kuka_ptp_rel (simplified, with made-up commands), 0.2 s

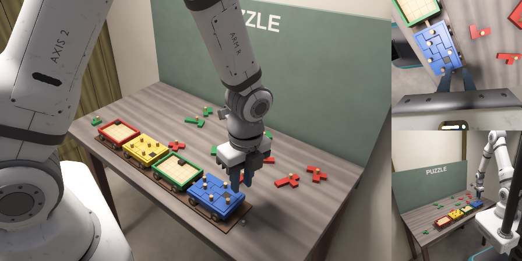R joints 7 27 130 1 23 -94, 451 -44 89, 0 0 -100, 100 -5 0, 25. Torso joints 434. Base. Camera 115 -399 589, 43 69 -58, 84 -55 -3

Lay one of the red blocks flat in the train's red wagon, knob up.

PTP_REL {A1 -0.56, A2 3.79, A3 -8.45, A4 -0.28, A5 4.81, A6 2.61}
GRIP(26.0)
